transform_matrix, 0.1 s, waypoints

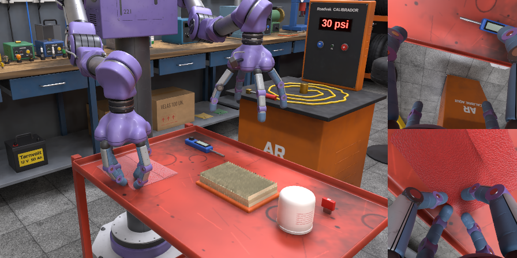R 742 -364 843, 0 1 -100, 95 31 0, 44, tips 0 -25 178, 35 0 179, 0 38 179, -12 0 178. L 736 39 970, 0 0 -100, -38 -92 0, 195, tips 0 110 179, 110 0 179, 0 -110 179, -110 0 179. Camera 1544 -686 1287, -79 51 -35, 55 84 0
right matrix: -0.314 0.949 -0.002 0.742 0.949 0.314 0.007 -0.364 0.007 0.000 -1.000 0.843; gripper: 0.044; thumb: 0.000 -0.025 0.178; index: 0.035 0.000 0.179; middle: 0.000 0.038 0.179; ring: -0.012 0.000 0.178
left matrix: 0.925 -0.381 0.000 0.736 -0.381 -0.925 0.000 0.039 0.000 0.000 -1.000 0.970; gripper: 0.195; thumb: 0.000 0.110 0.179; index: 0.110 0.000 0.179; middle: 0.000 -0.110 0.179; ring: -0.110 0.000 0.179

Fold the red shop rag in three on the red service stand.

right matrix: -0.314 0.949 -0.021 0.741 0.948 0.314 0.043 -0.365 0.047 -0.007 -0.999 0.844; index: 0.035 0.000 0.178; middle: 0.000 0.039 0.179
left matrix: 0.924 -0.381 0.000 0.736 -0.381 -0.924 0.001 0.039 0.000 -0.001 -1.000 0.970
